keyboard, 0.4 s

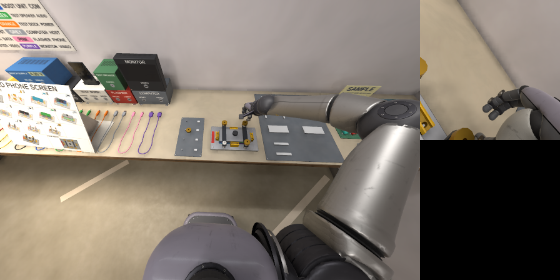R 179 530 463, 0 100 0, -11 0 99, 28, tips 10 25 102, 20 66 105, 5 66 105, -8 34 55. Base. Head 2 58. Camera 597, 0 85 53, 100 0 0

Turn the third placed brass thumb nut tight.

> a19 w1 z19 thumb 2 -9 1
